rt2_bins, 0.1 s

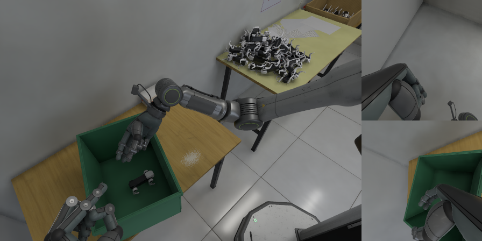R 813 -125 357, 23 93 -27, 57 -36 -74, 56, tips 18 19 147, 28 93 149, 8 93 149, -12 48 78, -26 47 71. L 773 52 550, -2 -98 -19, -82 13 -56, 0, tips 25 -53 95, 21 -56 148, 7 -51 89, -12 -48 79, -27 -46 71. Camera 604 176 936, 6 -62 -79, -100 -7 -2

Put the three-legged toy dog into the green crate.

1 128 128 128 128 128 128 129 128 128 128 128 128 128 128 128 128 128 128 128 128 128 128 128 128 128 128 128 128 255 128 128 128 128 128 128 128 128 128 128 128 128 128 128 128
